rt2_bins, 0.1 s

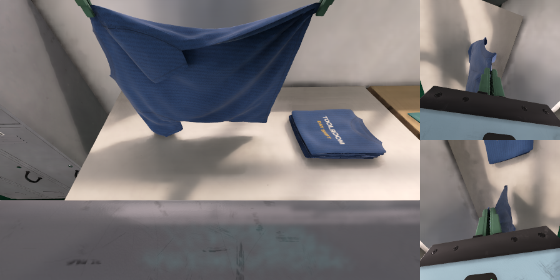R 634 -297 1306, 28 0 -96, -96 0 -28, 4. L 634 323 1303, 27 -1 -96, 96 1 27, 4. Base. Head 0 52. Camera 92 0 1432, 62 0 -79, 0 -100 0

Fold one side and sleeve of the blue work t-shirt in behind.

0 126 128 119 128 128 128 250 125 128 118 128 128 128 255 128 128 128 128 128
